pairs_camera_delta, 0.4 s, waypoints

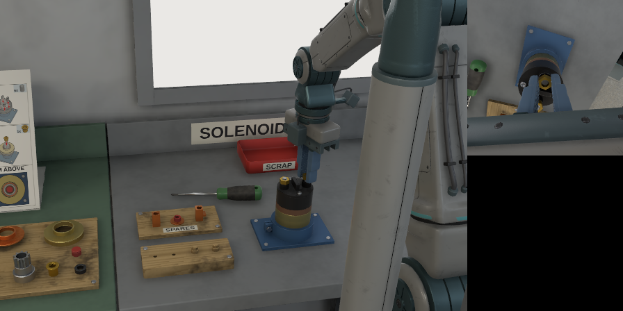R 145 35 1204, -2 88 47, 55 40 -73, 16. Base. Camera 730, 3 -88 -47

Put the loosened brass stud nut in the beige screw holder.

position x=+0 y=+0 z=+1 rotation rx=+1.3 ry=-47.7 rz=-25.3 grip=-16 | base forward=+0 left=+0 turn_left=+0.0
